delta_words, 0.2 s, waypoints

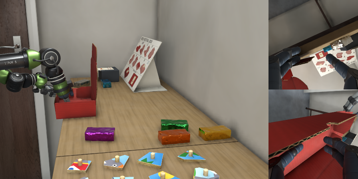R -277 356 1134, 11 71 70, -31 -65 70, 46, tips 0 -32 145, 12 32 147, -12 32 147. L -382 375 1400, 85 45 27, -3 -48 88, 58, tips 0 38 146, 12 -37 146, -12 -37 146. Base. Camera 394, 0 26 97, 100 0 0

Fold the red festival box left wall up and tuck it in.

R left 7 down 14 near 1 tipleft 2 open 29t500471501i500500500m500500500 L right 7 up 42 near 2 tipnear 2 cw 1 tipleft 5 open 1t500500499i500500500m500501500
